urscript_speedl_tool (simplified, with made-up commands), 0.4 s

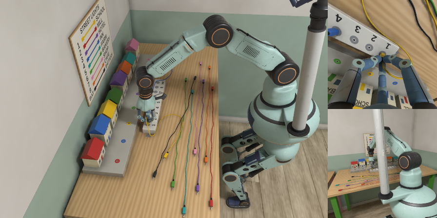R -101 960 934, -1 100 -1, -13 -1 -99, 5, tips 0 -11 147, 9 5 146, -9 5 147. Base. Camera 1790, -1 69 72, 100 2 0

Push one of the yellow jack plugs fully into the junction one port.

speedl(in_tool([0.000, -0.004, 0.011, 0.00, 0.00, 0.00]), a=5)
rq_move(250)
set_thumb([0.000, 0.000, 0.000])
set_index([-0.002, -0.001, 0.002])
set_middle([0.000, 0.000, 0.000])
set_base([0.000, 0.000, 0.000])
